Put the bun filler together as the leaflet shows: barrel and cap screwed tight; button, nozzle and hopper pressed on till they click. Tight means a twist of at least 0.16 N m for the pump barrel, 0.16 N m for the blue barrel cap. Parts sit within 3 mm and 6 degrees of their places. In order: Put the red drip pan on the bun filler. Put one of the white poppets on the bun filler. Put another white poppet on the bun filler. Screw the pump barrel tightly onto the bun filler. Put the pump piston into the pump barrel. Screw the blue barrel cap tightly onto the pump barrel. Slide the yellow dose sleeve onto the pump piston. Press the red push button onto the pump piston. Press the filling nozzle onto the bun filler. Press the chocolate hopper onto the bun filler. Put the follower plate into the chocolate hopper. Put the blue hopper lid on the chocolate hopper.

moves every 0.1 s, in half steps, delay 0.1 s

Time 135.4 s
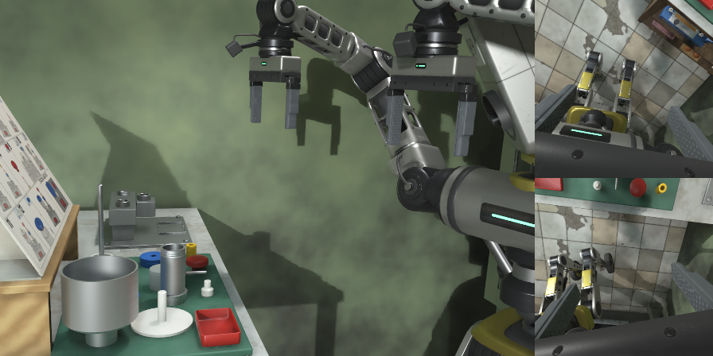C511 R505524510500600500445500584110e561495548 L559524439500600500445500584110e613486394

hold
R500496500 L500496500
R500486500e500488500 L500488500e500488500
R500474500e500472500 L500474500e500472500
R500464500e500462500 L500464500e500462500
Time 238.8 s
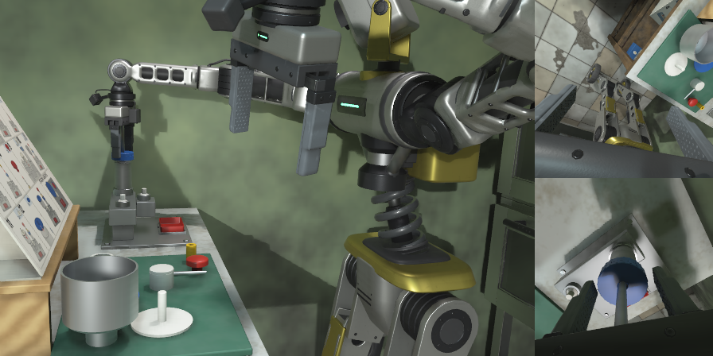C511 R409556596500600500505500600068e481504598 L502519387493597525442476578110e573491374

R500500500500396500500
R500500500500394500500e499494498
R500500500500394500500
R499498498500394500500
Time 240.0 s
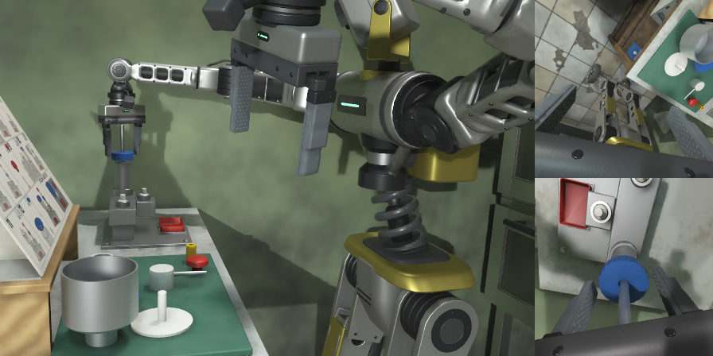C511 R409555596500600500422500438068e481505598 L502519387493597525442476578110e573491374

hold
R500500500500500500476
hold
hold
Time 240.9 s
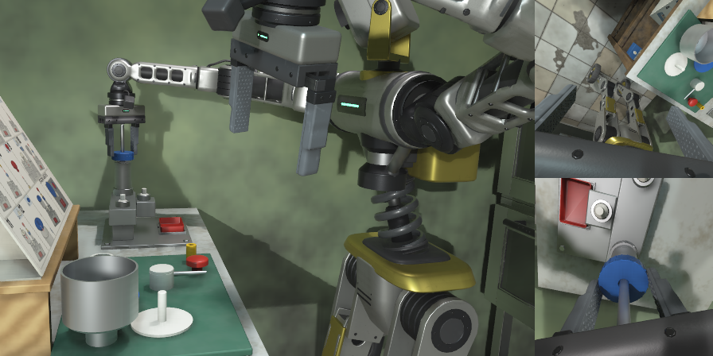C511 R409555596500600500418500442054e481505598 L502519387493597525442476578110e573491374

R499500498500610500500
R499500498500610500500
R499500498500610500500
R497500500500610500500e502494499
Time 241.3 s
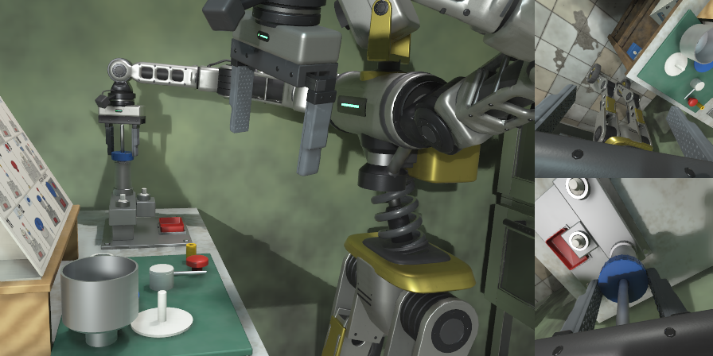C511 R409555596500600500402500521054e481505598 L502519387493597525442476578110e573491374

R497500500500610500500
R497500500500610500500
R497500500500610500500
R496500501500610500500
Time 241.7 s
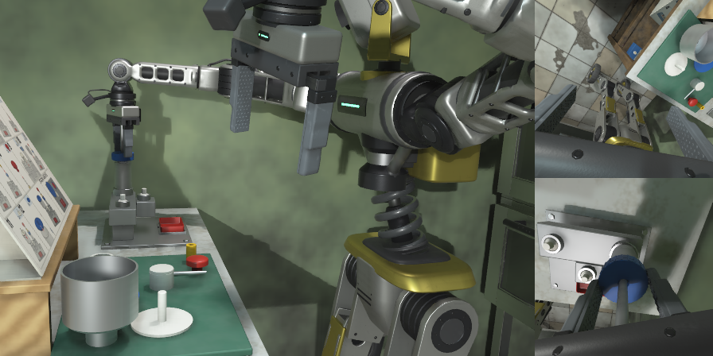C511 R410555596500600500450501587054e481505598 L502519387493597525442476578110e573491374

R496500501501610502500e496494498
R496500501501610502500
R496500501501610502500
R495500503501610502500
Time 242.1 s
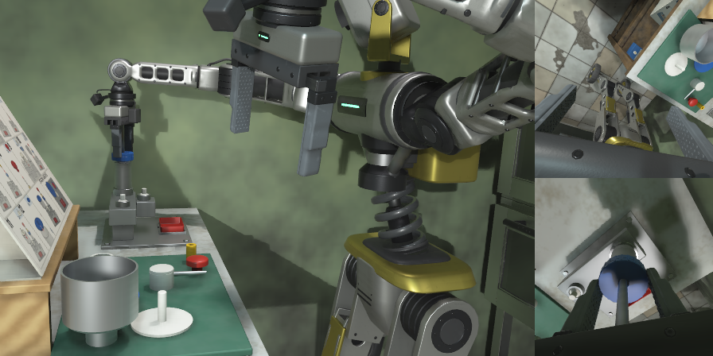C511 R410556596501600499531500595054e481504598 L502519387493597525442476578110e573491374

R495500503503610500500e500494497
R495500503503610500500
R495500503502610499500
R498500504502610499500
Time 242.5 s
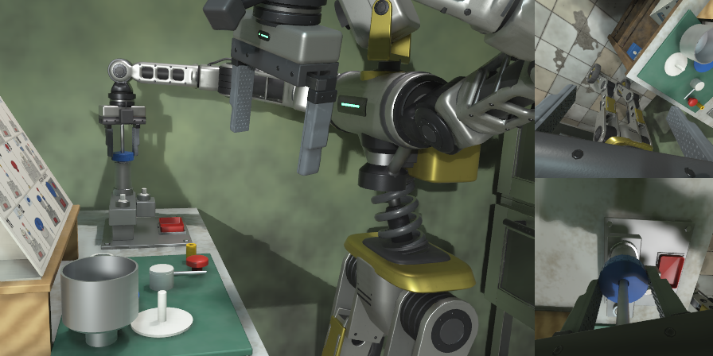C511 R409556595500600499591500541054e481504598 L502519387493597525442476578110e573491374

R498500504502610499500
R498500504502610499500e497492495
R498500504502610499500
R500500503502610499500
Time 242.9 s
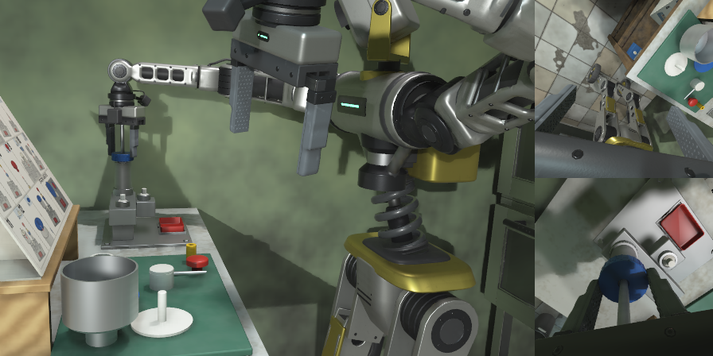C511 R409556595500600500592500460054e481504598 L502519387493597525442476578110e573491374

R500500503500604500500
R500500503500564500500
R500500503500522500500
hold
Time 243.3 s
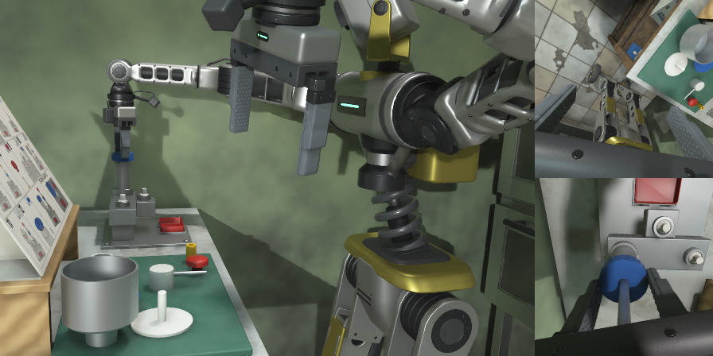C511 R409556596500600500545500411054e481504598 L502519387493597525442476578110e573491374

hold
R500500503500500500513
hold
hold
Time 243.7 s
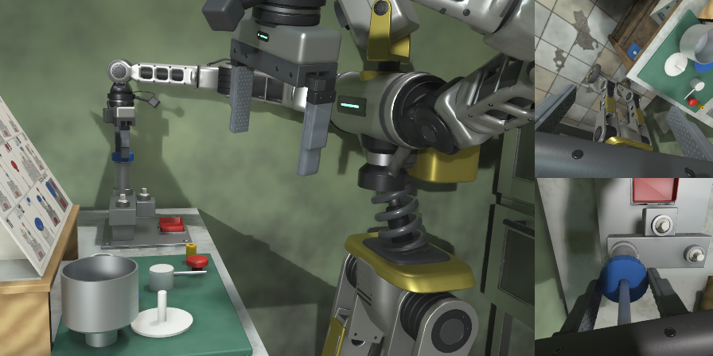C511 R409556596500600500544500410067e481504598 L502519387493597525442476578110e573491374

hold
R502500499500492500500
R502500499500454500500
R500500500500412500500e500498500
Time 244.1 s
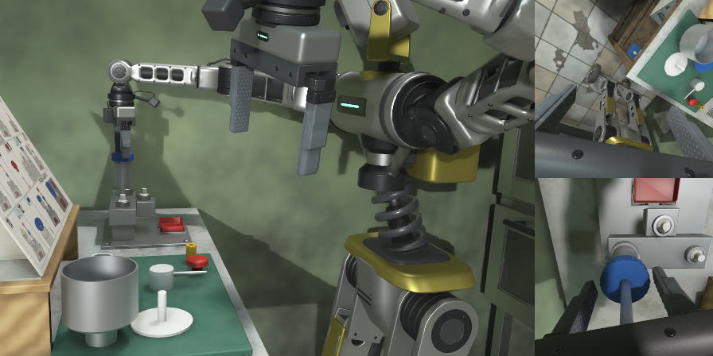C511 R409556596500600500546500411067e481504598 L502519387493597525442476578110e573491374

R500500500500394500500
R500498500500390500500
R500500500500390500500
R500500500500390500500e496494498
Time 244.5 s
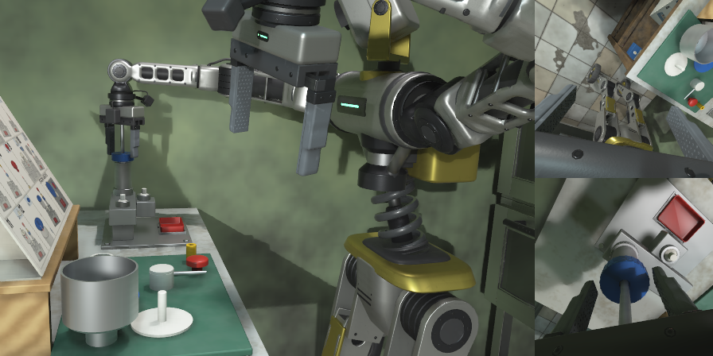C511 R409556596500600500594500465067e481504598 L502519387493597525442476578110e573491374

R500500500500390500500
R500498500500390500500
R501500502502392499500
R500500500500392500500
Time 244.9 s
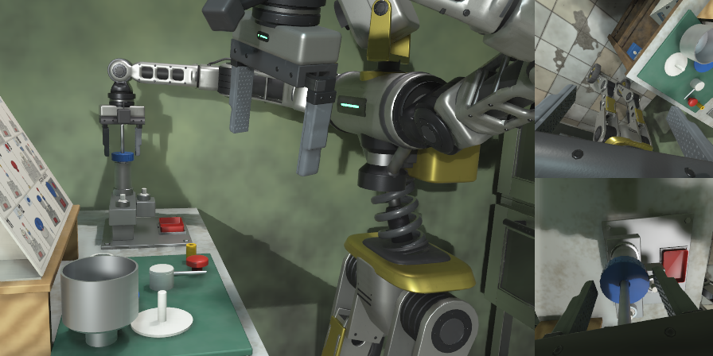C511 R409556596500600500588500547067e481504598 L502519387493597525442476578110e573491374

R500500500500390500500
R500500500500390500500e496494498
R500500500500390500500
R500498500500390500500
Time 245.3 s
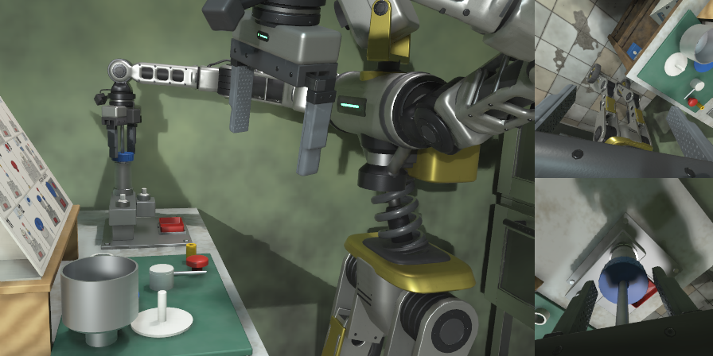C511 R409556596500600500525500597067e481504598 L502519387493597525442476578110e573491374

R500500500500390500500
R500500500500390500500
R500500500502390499500
R500500500500392500500e499496498
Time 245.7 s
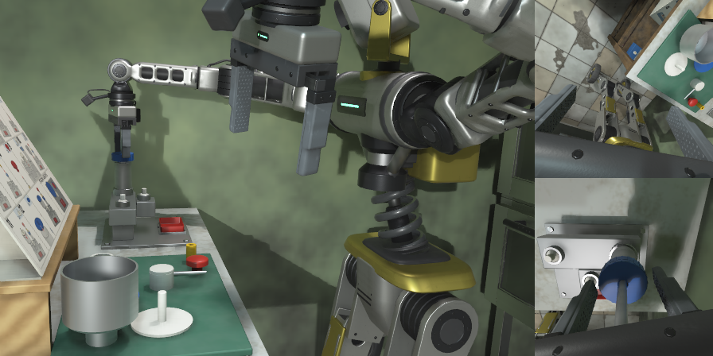C511 R409556596500600499445500583067e481505598 L502519387493597525442476578110e573491374

R499500498500392500500
R500498500500390500500
R500500500500390500500
R500500500500390500500e503498500
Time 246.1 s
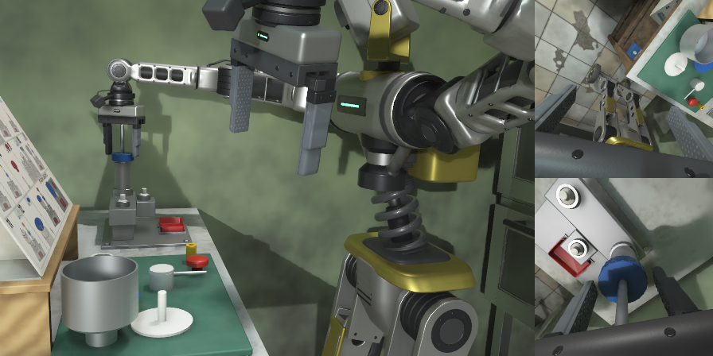C511 R409555596500600500403500525067e481505598 L502519387493597525442476578110e573491374

R500500500500390500500
R500498500500398500500
R500500500500438500500
R498500501500478500500
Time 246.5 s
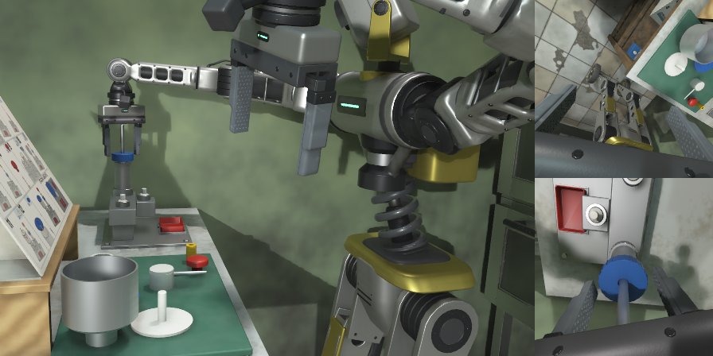C511 R409555596500600500416500445067e481505598 L502519387493597525442476578110e573491374

R500500500
R500500500500500500477
hold
hold
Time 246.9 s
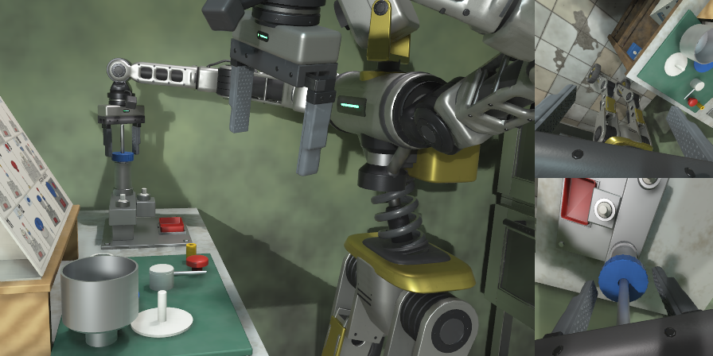C511 R409555596501600500428500431067e481505598 L502519387493597525442476578110e573491374

hold
R500500500500508500500
R500500500500548500500
R500500500500588500500e503494500
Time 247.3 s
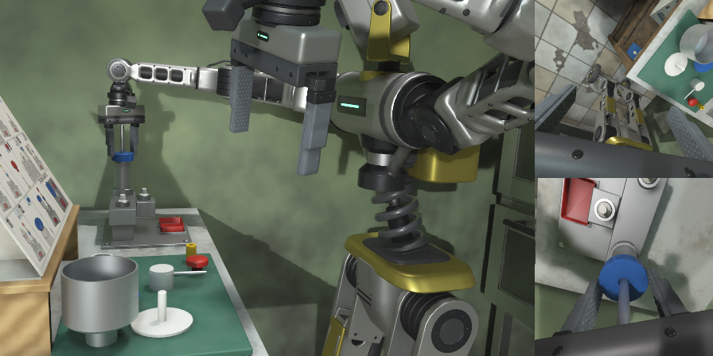C511 R409555596501600500426500432055e481505598 L502519387493597525442476578110e573491374

R500500500501606502500
R499500498501610502500
R499500498500610500500
R497500500500610500500
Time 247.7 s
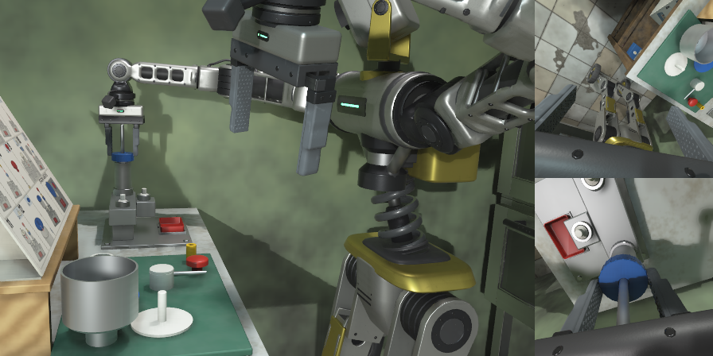C511 R409555596500600500400500500055e481505598 L502519387493597525442476578110e573491374

R497500500500610500500e500494497
R497500500501610502500
R497500500501610502500
R497500500501610502500
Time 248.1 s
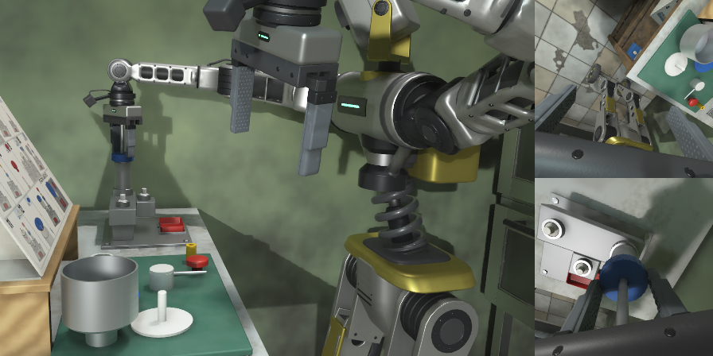C511 R410555596501600500433500575055e481504598 L502519387493597525442476578110e573491374

R496500501501610502500
R496500501501610502500e499494498
R496500501501610502500
R496500501501608502500
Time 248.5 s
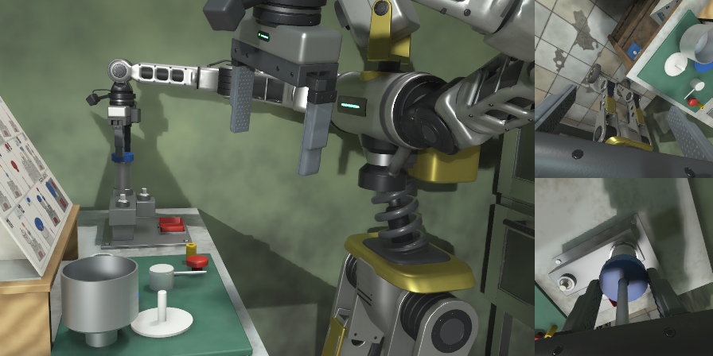C511 R410556596501600500511500599055e481504598 L502519387493597525442476578110e573491374

R497500502501608502500
R497500502503610500500e499494498
R497500502502612499500
R497500502502610499500
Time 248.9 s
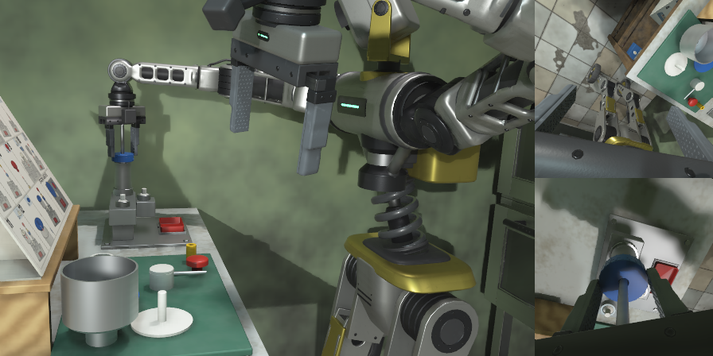C511 R410556595500600499581500559055e481504598 L502519387493597525442476578110e573491374

R498500504502610499500
R498500504502610499500e498494497
R498500504502610499500
R498500504502610499500
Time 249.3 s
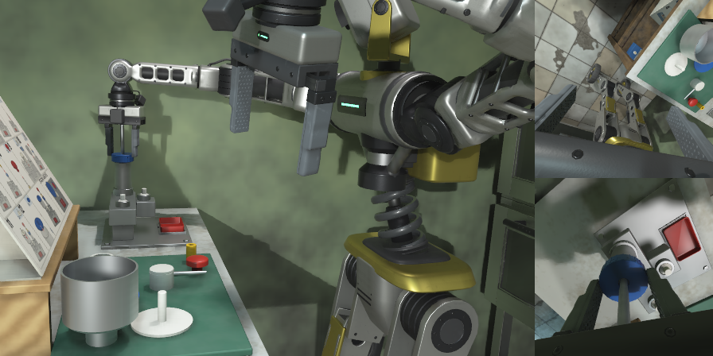C511 R409556595500600499598500479055e481504598 L502519387493597525442476578110e573491374

R500500503502610499500
R500500503500602497500
R500500503499564498500
R500500503500524500500
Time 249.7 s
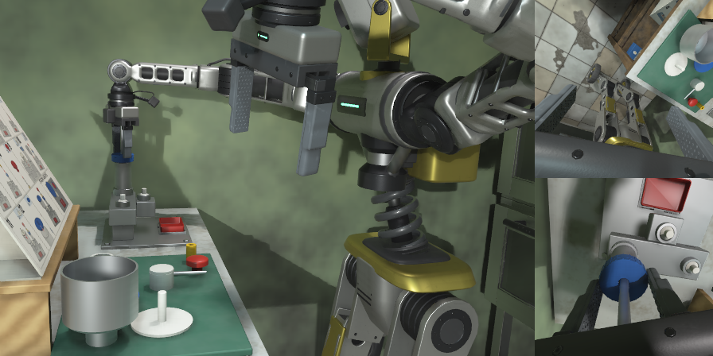C511 R409556596500600500552500415055e481504598 L502519387493597525442476578110e573491374

hold
hold
R500500503500498500513
hold
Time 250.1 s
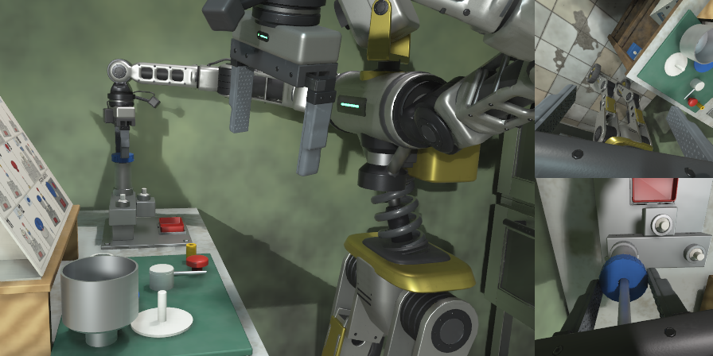C511 R409556596500600500543500410055e481504598 L502519387493597525442476578110e573491374

hold
hold
R502500499500492500500
R502500499500458500500e497492500
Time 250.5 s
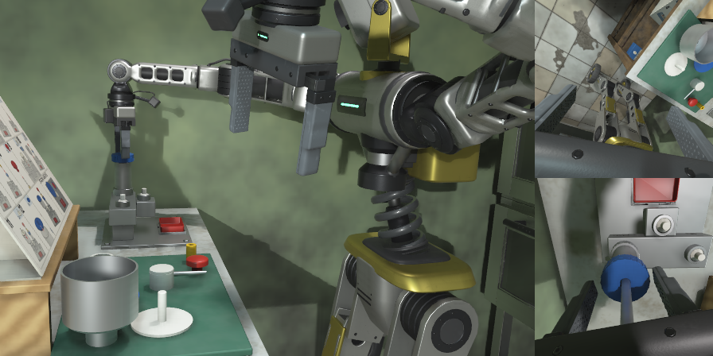C511 R409556596500600500543500410068e481504598 L502519387493597525442476578110e573491374

R500500500500420500500
R500498500500402500500
R501500502500398500500
R500502500500398500500
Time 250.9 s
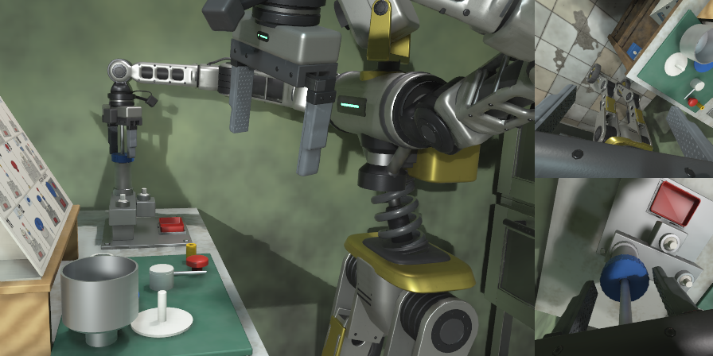C511 R409556596500600500582500443068e481504598 L502519387493597525442476578110e573491374

R500500500500398500500
R500500500500398500500e496494498
R500500500500400500500
R499498498500400500500
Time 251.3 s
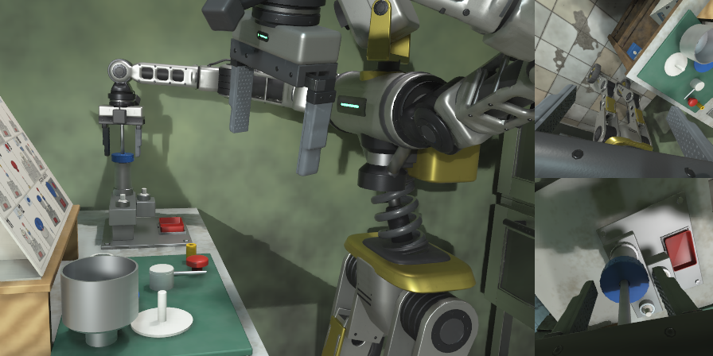C511 R409556596500600500599500517068e481504598 L502519387493597525442476578110e573491374

R500500500502398499500
R500500500500398500500
R500500500500398500500
R500500500500398500500e499494498
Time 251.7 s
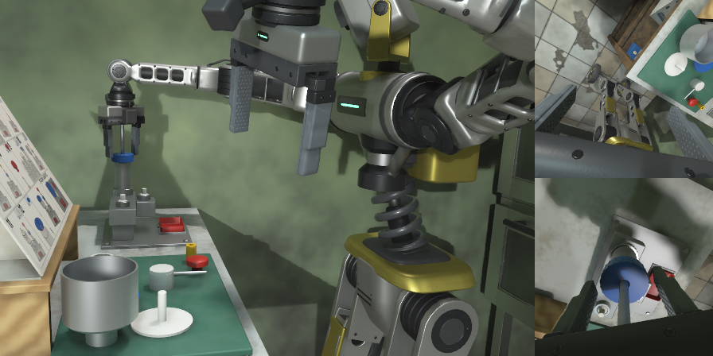C511 R409556596500600500559500581068e481505598 L502519387493597525442476578110e573491374

R500500500500398500500
R500498500500400500500
R500500500500400500500
R500500500500398500500
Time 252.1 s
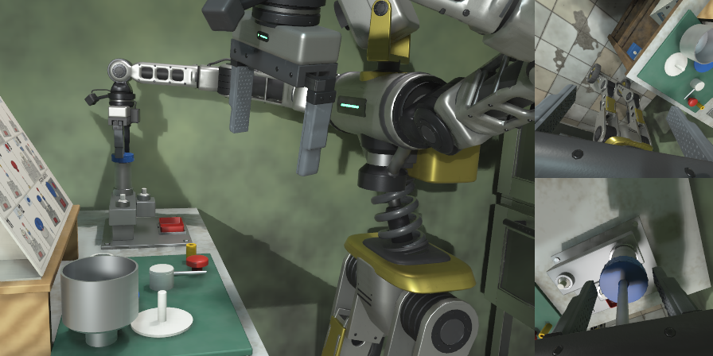C511 R409556596500600500495500600068e481504598 L502519387493597525442476578110e573491374

R500500500500398500500
R500500500500398500500e496496498
R500500500500398500500
R500500500500398500500
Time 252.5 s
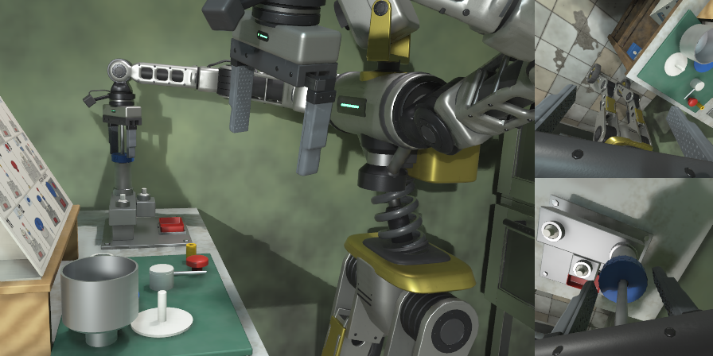C511 R409556596500600500420500560068e481505598 L502519387493597525442476578110e573491374

R501502502500406500500
R500500500500442500500
hold
hold
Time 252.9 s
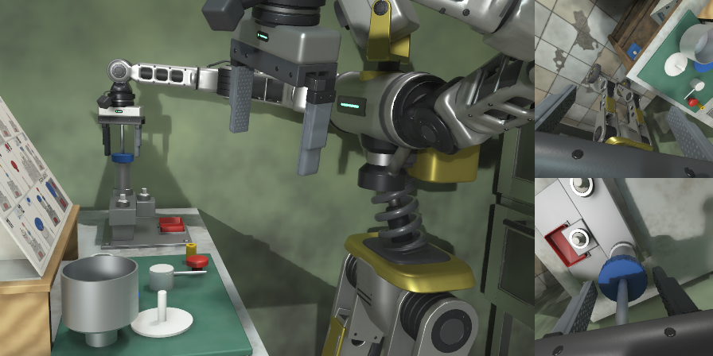C511 R409556596500600499400500501068e481505598 L502519387493597525442476578110e573491374

R500500500501500502476
hold
hold
hold
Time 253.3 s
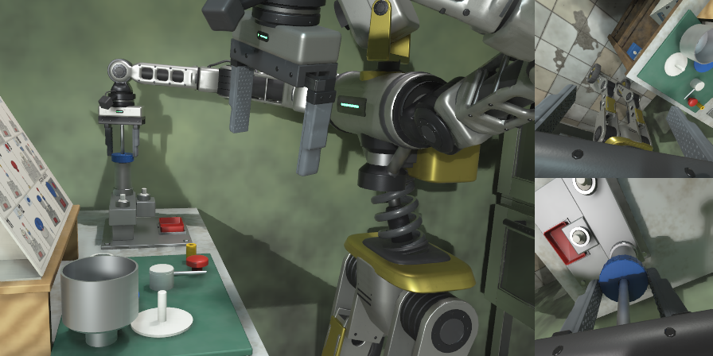C511 R409556596500600500400500500055e481505598 L502519387493597525442476578110e573491374

R498498501500508500500
R498500501500542500500
R498500501500580500500e502494499
R498500501500598500500
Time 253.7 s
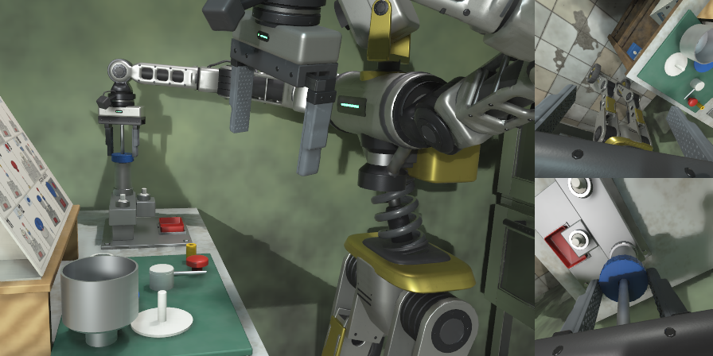C511 R409556596500600500401500513055e481505598 L502519387493597525442476578110e573491374

R498500501500600500500
R498500501500602500500
R498500501500602500500
R498500501500600500500e502494499
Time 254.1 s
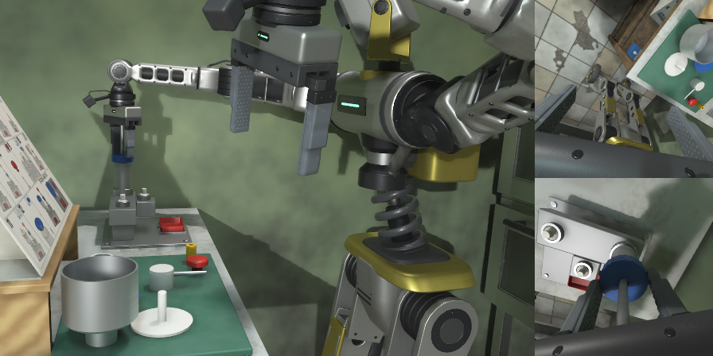C511 R409556596500600500436500577055e481505598 L502519387493597525442476578110e573491374

R498500501500600500500
R498500501500602500500
R497500502500602500500
R497500502500602500500
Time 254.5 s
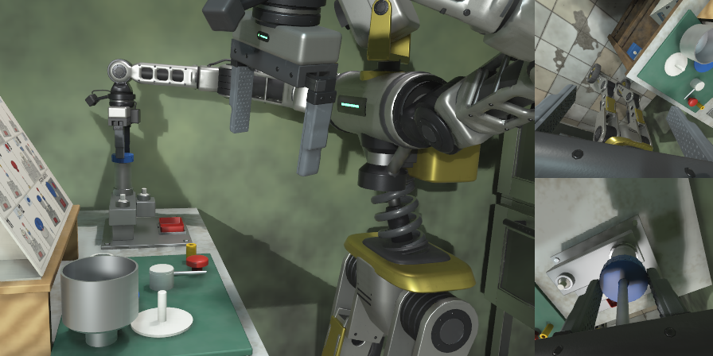C511 R409556596500600500506500600055e481505598 L502519387493597525442476578110e573491374

R497500502501602502500e500494500
R497500502501602502500
R497500502501602502500
R497500502501600502500
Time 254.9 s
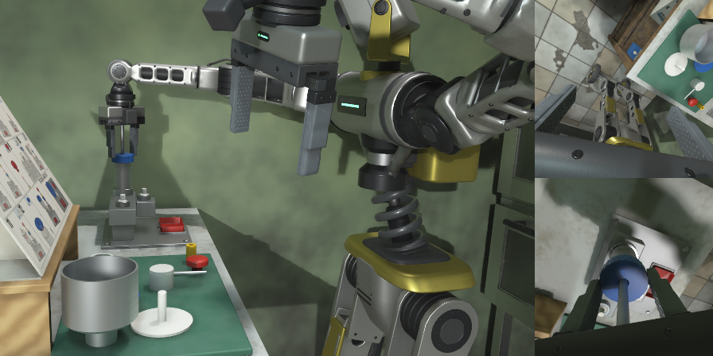C511 R409556596501600499574500568055e481504598 L502519387493597525442476578110e573491374

R497500502500600500500
R497500502500602500500e498492497
R498500501503598500500
R498500501503574500500
